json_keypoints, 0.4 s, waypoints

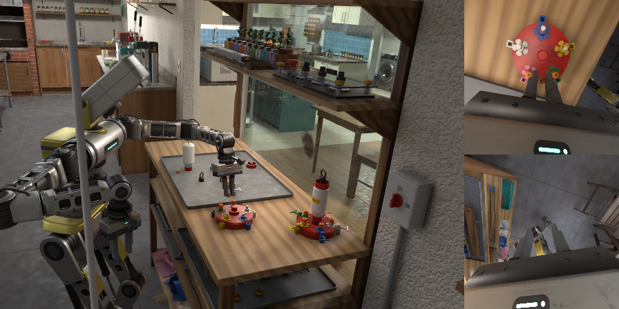R 297 -362 101, 0 0 -100, -50 -87 0, 37. L 541 111 102, 15 -23 -96, -80 -60 2, 16. Base. Camera 736 -1314 796, -12 93 -35, 99 15 5
{"right": {"points": [297.1, -361.6, 221.4, 311.3, -337.1, 101.4, 282.9, -386.3, 101.5]}, "left": {"points": [522.8, 138.1, 217.3, 526.8, 100.0, 102.1, 555.4, 121.5, 101.6]}, "base": [0.0, 0.0, 0.000]}

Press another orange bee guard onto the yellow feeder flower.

{"right": {"points": [297.2, -361.6, 221.5, 311.4, -337.0, 101.5, 283.0, -386.2, 101.5]}, "left": {"points": [531.4, 59.2, 199.9, 537.0, 20.4, 85.7, 561.3, 33.9, 85.6]}}
